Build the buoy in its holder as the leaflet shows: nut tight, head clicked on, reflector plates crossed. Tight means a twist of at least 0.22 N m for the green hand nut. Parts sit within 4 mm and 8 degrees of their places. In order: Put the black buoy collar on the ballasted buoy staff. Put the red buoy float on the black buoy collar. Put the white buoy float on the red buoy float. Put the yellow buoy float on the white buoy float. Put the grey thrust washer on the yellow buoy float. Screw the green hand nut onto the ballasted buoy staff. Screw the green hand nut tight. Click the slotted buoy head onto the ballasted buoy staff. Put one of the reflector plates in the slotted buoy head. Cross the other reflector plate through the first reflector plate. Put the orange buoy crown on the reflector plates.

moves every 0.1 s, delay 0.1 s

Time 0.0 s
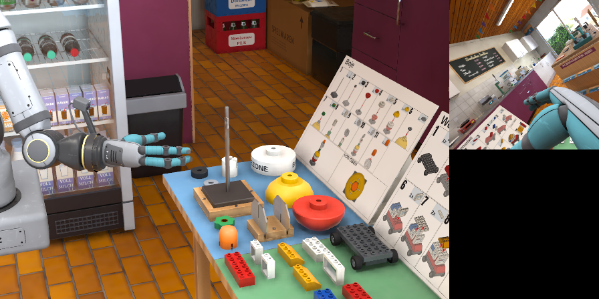C524 R477624535587505548548497413080t513490603i518589604m503590605e386564567

hold
B504502501
B515509503
R501501501 B529517507
B541524510
B547528511
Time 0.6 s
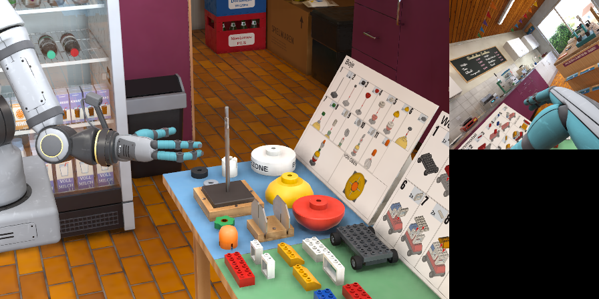C524 R484624543587505549550497413080t513490603i518589604m503590605e391564573

B547528511
B542524510
B531518507
B517510504
hold
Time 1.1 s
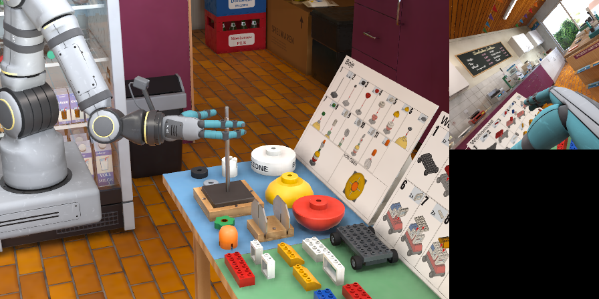C524 R501624566585505552552497415080t513490603i518589604m503590605e408564594

R499500498
hold
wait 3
Rm500498500
Ri498500500m500483498
Ri496500500m500460486
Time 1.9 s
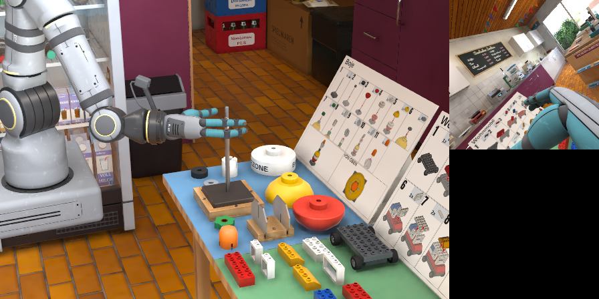C524 R501624566585505552552497415080t513490603i518589604m503589605e408564594

Ri495500500m501452466
Rm502465461
Rm502485471
hold
Rm500499495
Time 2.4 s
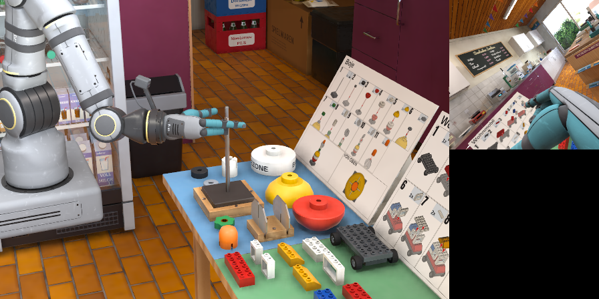C524 R501624566585505552552497415060t513490603i513587604m505537565e408564594

hold
Rm500500499
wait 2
R502502512503497505500t500505501i500495501
R503503526506493510500
R505506544511488516500t500505501i500495501
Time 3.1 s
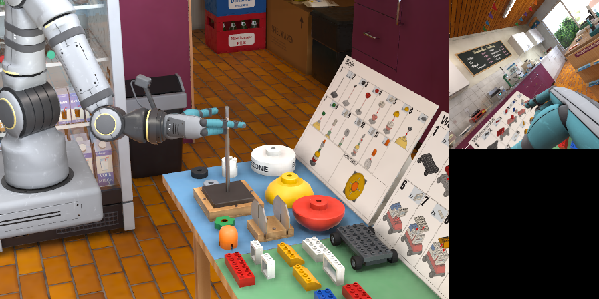C524 R501624568583507555555501416053t513493604i513582606m505536562e407564595

R504510557513484522500t500505501i500501500
R501514565514483527500t500515502i500491501m500500498e472499519
R497517568512483530500t500503500i500502499m500500501
R493521567509485533500t500509501i500495501m500500499
R490524565506486534500t500495499i500507498m500500501
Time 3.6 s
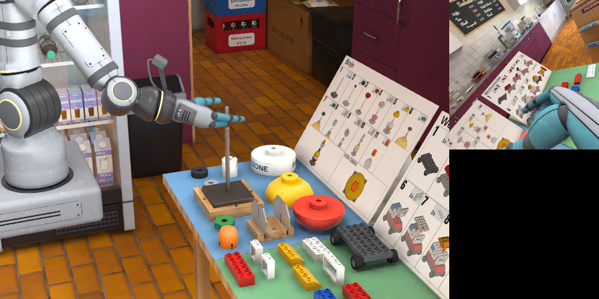C524 R500630594564522574565536433042t513502605i513577607m505536562e397564603

R487528563501488535500t500502500i500499500
R485531561497489535500t500511500i500488500m500500498
R483533560491491533500t501523499i501478500m500500497
R481534559486493532500i501483499
R479535559480495528500t500486499i500517497m500500502
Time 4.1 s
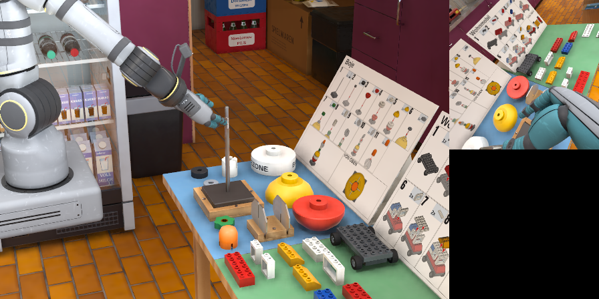C524 R493643619536549580551561440014t513520605i514556608m505537559e395564605

R479535557475496522500t499495499i499510498
R480532553473498513500t499491499i499514497e510502520
R482528548473498504500t500494499i500507497e507504525
R483525547475498497500t500487499i500514498e499508538
R480528552476497489500t500488500e481519561
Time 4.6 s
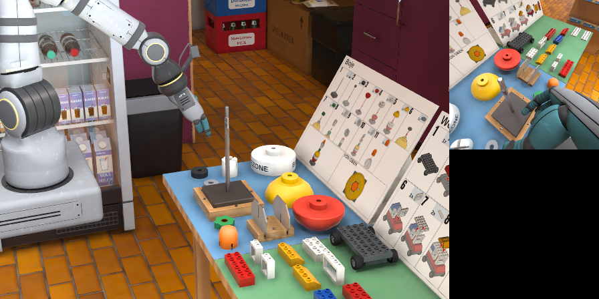C524 R485655639522578558543546422037t513506605i513574605m505537562e398565614

R477534557478496482500e461536581
R473540558481495476500i500502500e442556587
R473542555486494473500e432572577
R476537546492493474500
R480530538497493477500
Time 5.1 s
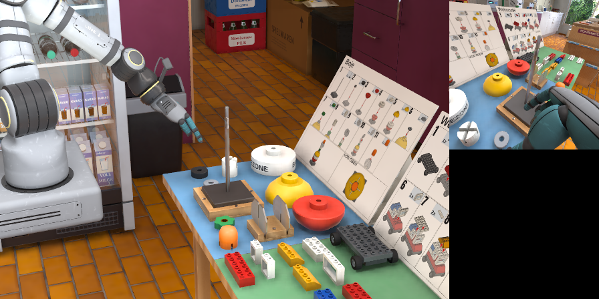C524 R477669661544580540556510418048t513498605i513581605m505537562e378585644

R486522527500495483500
R491515519500496488500
R495509511
hold
hold
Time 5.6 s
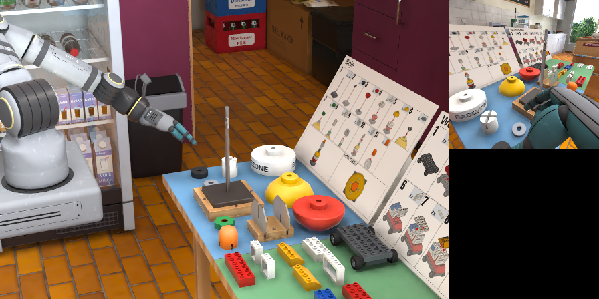C524 R473675669555572542562500421048t513498605i513581605m505537562e366602649

hold
R502501500
R506509500500500501500
R509519501499500503500
R509531501498500504500
R506539501497500504500
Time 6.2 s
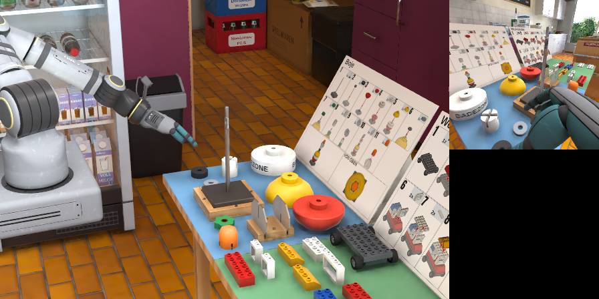C524 R474678669554573542562500421048t513498605i513581605m505537562e369604652

R503538500497499503500
R501532499498499503500
R500521499
hold
hold
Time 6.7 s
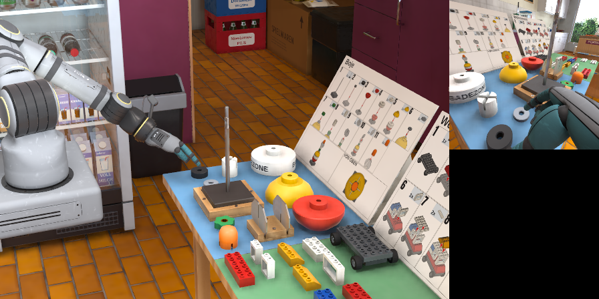C524 R475690669551576540562500422048t513498605i513581605m505537562e372610656

hold
hold
R505507503t500502500i500497500
R509514507t500505500i500494500
R513520510500501500500
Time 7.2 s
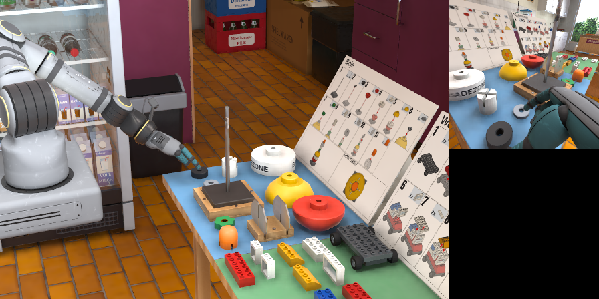C524 R476692670550577540562500422045t513500605i513578605m505537562e373612657

R515522511t500504500i500495500
R513520509t500504500i500495500
R511517508t500504500i500494500
R507512505i500495500
R505508503t500503500i500495500
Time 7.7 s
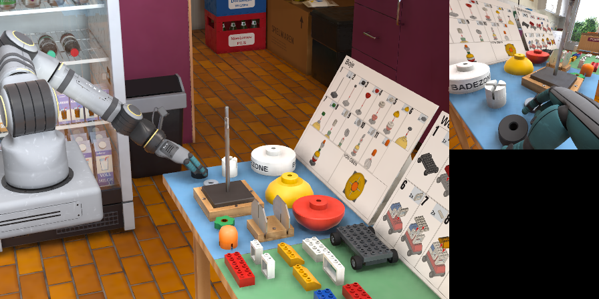C524 R481700674551576540561500421034t513506605i513570605m505537562e378619661

Rt500503500i500495500
Rt500503500i500495500
Rt500504500i500495500
Rt500504500i500495500
Rt500504500i500495500
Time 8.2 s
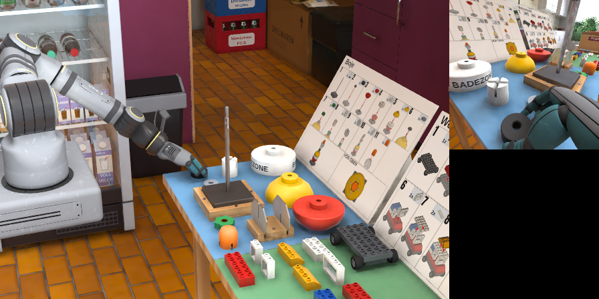C524 R482701674551576540562500421026t513510605i513563605m505537562e379620662

Rt500501500i500499500
Rt501507499i501494499m500500499
Rt501513498i502488497m500500497
Rt501517497i502484496
Rm500500497
R500495500t501517497i501483496m500500497
R501484500
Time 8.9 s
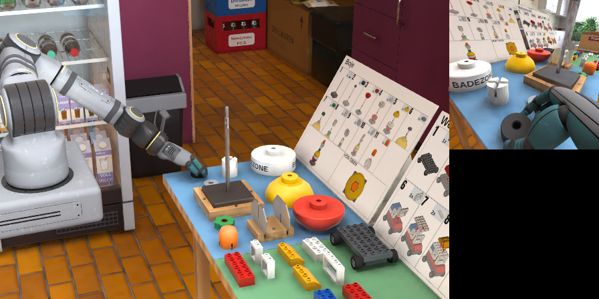C524 R482701674551576540562500421024t513512604i513561605m505537559e379620661

R502472498m500500497
R504463495500501499500
R509456490500502497500
R514449485500504495500m500500498e499473491
R519443480500506494500e500471490
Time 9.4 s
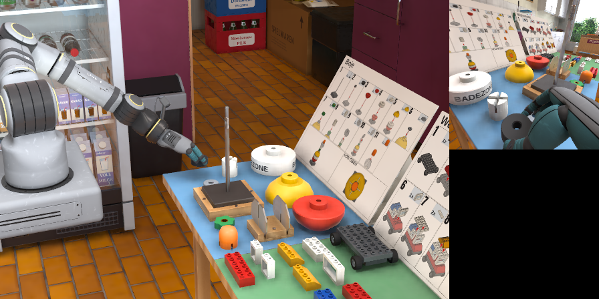C524 R483688672552576539561499421024t513512604i512561605m505537555e378610659

R521439477500508495500
R522438475500510496500m500501498
R523437475500511497500
R523437475500511499500
R524437475500510500500
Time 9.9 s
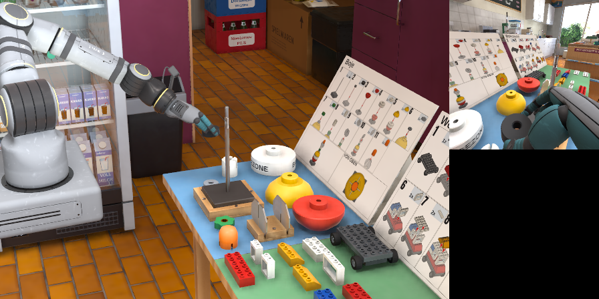C524 R492664663561572533551496414024t513512604i512561605m505538553e380597654

R523437475500510501500e517465481
R522437474500510502500e518466479
R516441468501511503500e514468476
R506448459501510504500e505471473
R498464452501509504500
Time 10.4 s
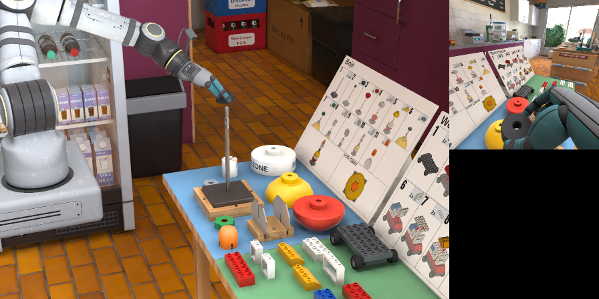C524 R500639652563574524539498408024t513512604i512561605m505538552e385584645

R495485449501507504500
R498503455500505503500
R502514465500503502500
R504515477t500517497i503483496
R504511487
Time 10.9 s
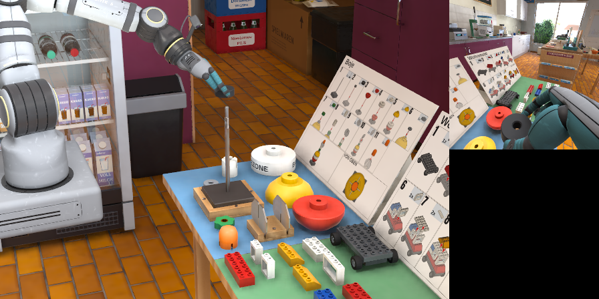C524 R499635635561577520531500405024t513512604i512561605m505538552e386579640

hold
hold
hold
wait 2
R500503500501500500500
R501507500502500500500
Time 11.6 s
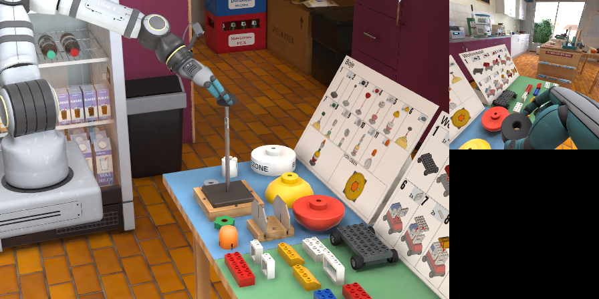C524 R500637633561577520531500405024t512512604i513561605m505538552e387579641

R501511500
R501514500
R500516499
R500517499
R500517499t502517498
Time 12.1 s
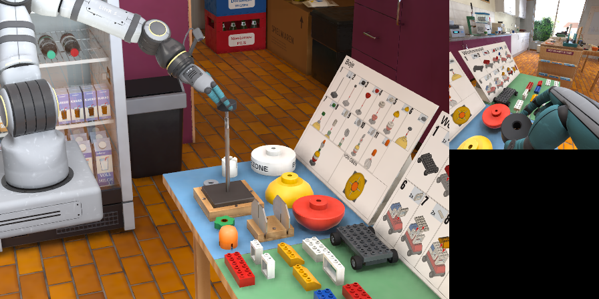C524 R500641633561576521531502405024t512512604i513561605m505538552e388581643

R500518500
R501519500
R500521500
R500526499
R500531499
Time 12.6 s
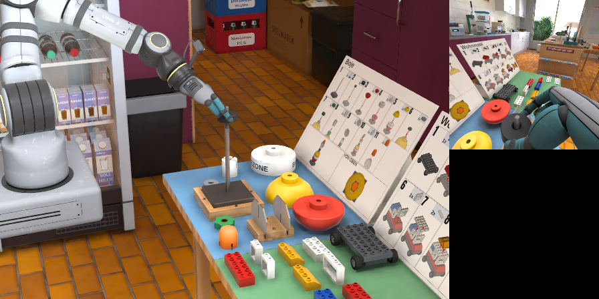C524 R500649633561576521531502405024t512512605i513561605m505538552e390584646

R500535499
R501536500t503517497
R500537500
R500537500
R500537500
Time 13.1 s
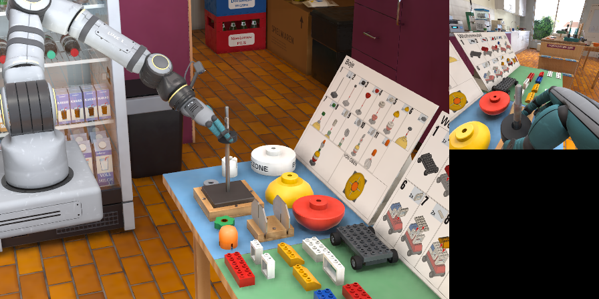C524 R500662633561576521531502405024t513512605i513561605m505538552e393591653

R500537500
R501537499
R501537499
R501537500
R500536500
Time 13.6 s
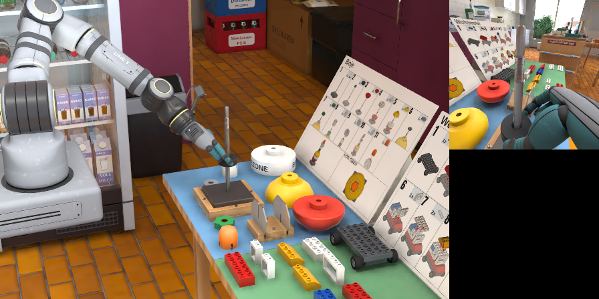C524 R500677633561576521531502405024t513512605i513561605m505538552e397600659

R500533500
R500528500
R500522499
R500517499
R500514499
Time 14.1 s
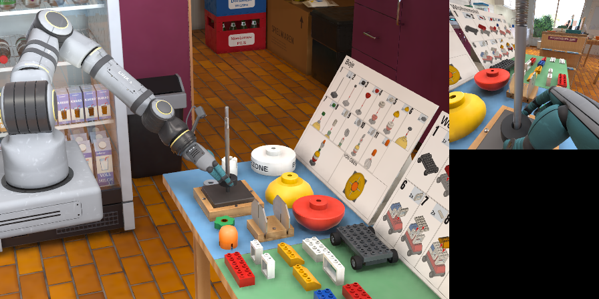C524 R500688633561576521531502405024t513512605i513561605m505538552e400608662

R500511500
R500508500
hold
hold
hold
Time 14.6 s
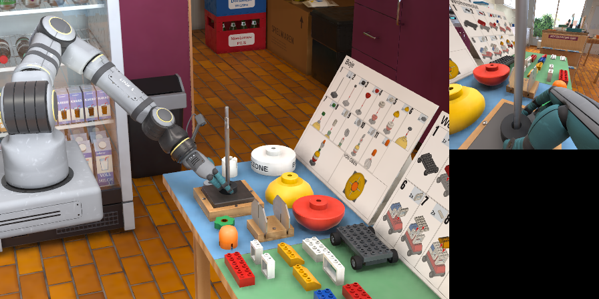C524 R500692633561576521531502405024t513512605i513561605m505538552e400611663

hold
Rt501509499i501491498
R500500499500500499500t500501500i500499500
R497496498t500499500i500501500
R493490496500500500500t500498500i500502500
R487482492t500498500i500502500
R486475486500499500500t500498500i500502500
